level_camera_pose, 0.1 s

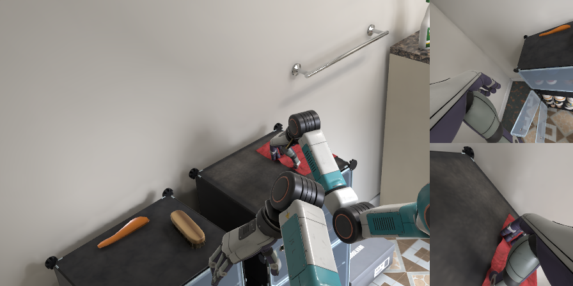R 116 1044 1490, 13 99 11, -64 0 77, 68, tips 7 8 121, 20 94 122, 4 89 123, -13 86 120, -28 88 105. L -25 809 796, 0 100 0, 100 0 -6, 93, tips 15 10 122, 21 -103 119, 4 -105 123, -13 -106 119, -28 -102 98. Camera 1057, -6 54 84, 99 10 0
R529761622513599511436500577068t500500500i500500500m500500500r500500500l500500500 L494702449500600500600500494093t500500500i500500500m500500500r500500500l500500500

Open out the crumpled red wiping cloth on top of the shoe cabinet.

R522764616513599510437500577068t509500501i501500500
